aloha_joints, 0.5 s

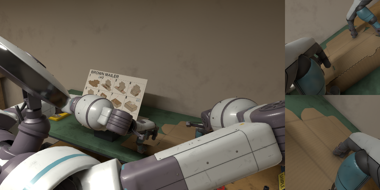R joints -23 135 44 99 92 -30 26, 842 -217 860, 2 1 -100, 89 45 2, 119, tips 23 -12 151, 30 130 154, 7 134 154. L joints 119 30 -85 130 31 -100 91, 666 -40 900, 31 0 -95, -95 1 -31, 32, tips 23 -22 137, 24 -95 139, 8 -54 93. Torso joints 281. Base. Camera -108 -528 1470, 77 53 -34, 58 -82 3
[2.079, 0.531, -1.484, 2.272, 0.543, -1.743, 1.584, 0.27, 0.023, -0.022, 0.137, 0.024, -0.095, 0.139, 0.008, -0.054, 0.093, -0.401, 2.353, 0.774, 1.728, 1.604, -0.516, 0.461, 1.00, 0.023, -0.012, 0.151, 0.030, 0.130, 0.154, 0.007, 0.134, 0.154, 0.281, 0.000, 0.000, 0.000]

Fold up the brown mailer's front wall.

[2.077, 0.529, -1.486, 2.267, 0.540, -1.740, 1.583, 0.27, 0.024, -0.022, 0.137, 0.024, -0.095, 0.139, 0.008, -0.054, 0.093, -0.427, 2.353, 0.773, 1.688, 1.632, -0.519, 0.418, 0.91, 0.019, -0.007, 0.152, 0.030, 0.130, 0.154, 0.003, 0.126, 0.156, 0.281, 0.000, 0.000, 0.000]
